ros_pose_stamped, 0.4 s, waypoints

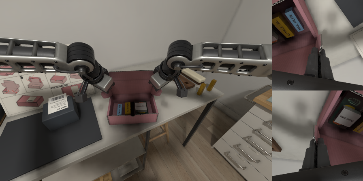R 501 -100 929, 46 8 -88, -56 80 -22, 3. L 487 132 929, 47 -2 -88, 45 86 22, 3. Base. Head 0 40. Camera 125 -1 1226, 77 -1 -64, -1 -100 0
right_pose: {position: {x: 0.5014, y: -0.0995, z: 0.9293}, orientation: {x: -0.315, y: 0.918, z: -0.037, w: 0.240}}
right_gripper: {position: 0.0026}
left_pose: {position: {x: 0.4871, y: 0.1315, z: 0.9292}, orientation: {x: 0.256, y: 0.935, z: 0.054, w: 0.238}}
left_gripper: {position: 0.0027}
base: {forward: 0.0000, left: 0.0000, turn_left: 0.000}
head: {pan: -0.007, tilt: 0.695}

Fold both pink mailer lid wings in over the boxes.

right_pose: {position: {x: 0.5049, y: -0.0842, z: 0.9324}, orientation: {x: -0.058, y: 0.977, z: 0.005, w: 0.207}}
right_gripper: {position: 0.0000}
left_pose: {position: {x: 0.4919, y: 0.1180, z: 0.9323}, orientation: {x: -0.005, y: 0.978, z: 0.007, w: 0.207}}
left_gripper: {position: 0.0000}
